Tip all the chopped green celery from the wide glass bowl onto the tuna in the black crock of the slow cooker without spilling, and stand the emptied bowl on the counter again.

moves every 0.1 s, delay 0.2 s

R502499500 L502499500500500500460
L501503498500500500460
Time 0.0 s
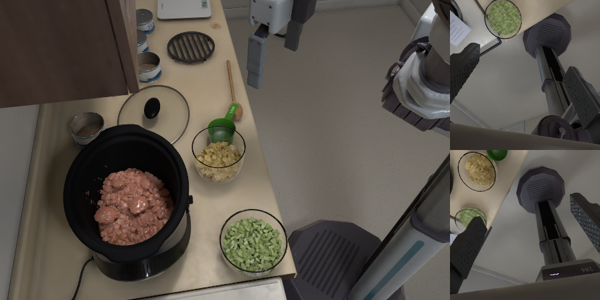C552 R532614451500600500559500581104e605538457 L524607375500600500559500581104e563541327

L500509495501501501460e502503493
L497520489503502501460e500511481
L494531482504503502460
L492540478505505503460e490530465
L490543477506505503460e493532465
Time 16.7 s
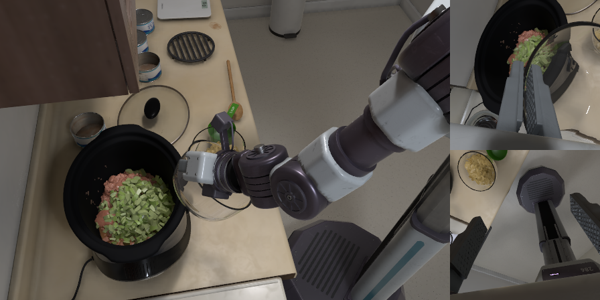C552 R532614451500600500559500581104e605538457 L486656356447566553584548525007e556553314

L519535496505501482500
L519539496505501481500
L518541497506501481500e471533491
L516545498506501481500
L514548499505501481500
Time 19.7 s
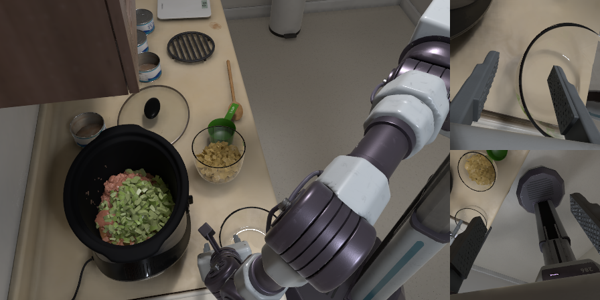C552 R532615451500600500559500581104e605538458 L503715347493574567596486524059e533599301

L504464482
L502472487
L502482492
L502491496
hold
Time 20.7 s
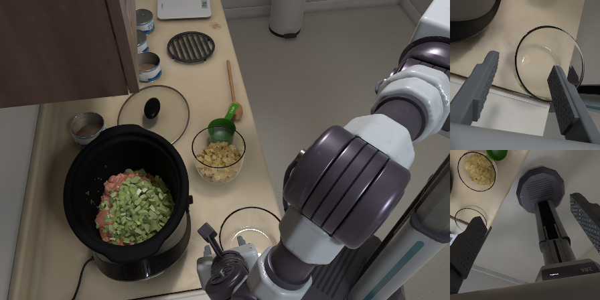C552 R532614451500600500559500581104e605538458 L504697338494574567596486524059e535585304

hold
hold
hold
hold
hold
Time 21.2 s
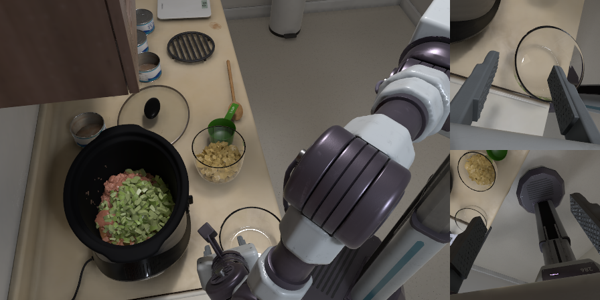C552 R532614451500600500559500581104e605538458 L504697338494574567596486524059e535585304

hold
hold
hold
hold
hold
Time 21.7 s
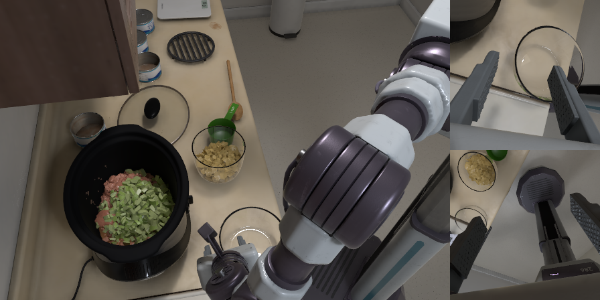C552 R532614451500600500559500581104e605538458 L504697338494574567596486524059e535585304

hold
hold
hold
hold
hold
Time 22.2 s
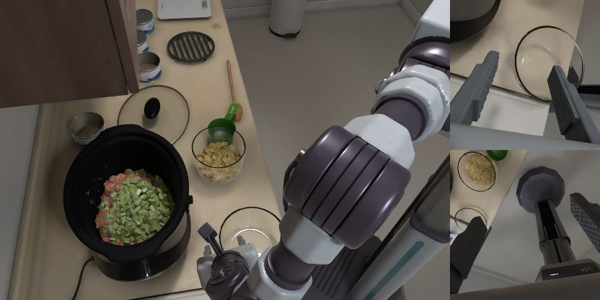C552 R532614451500600500559500581104e605538458 L504697338494574567596486524059e535585304

done
